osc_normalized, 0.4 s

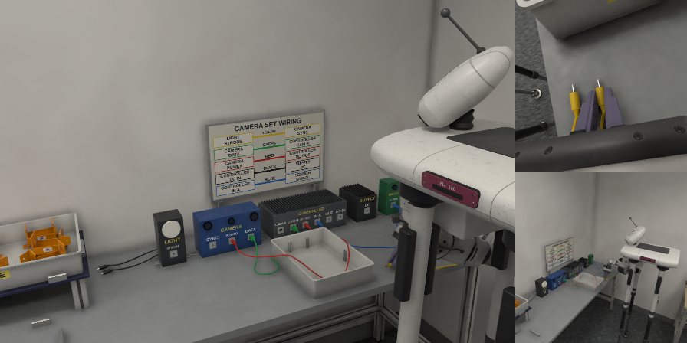R 521 -138 16, 7 57 -82, 99 -10 1, 11. Base. Camera -593 829 838, 87 -37 -32, -40 -92 -3

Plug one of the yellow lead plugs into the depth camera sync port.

[0.006, 0.000, 0.067, 0.003, -0.011, -0.022, 1.00, 0.000, 0.000, 0.000]
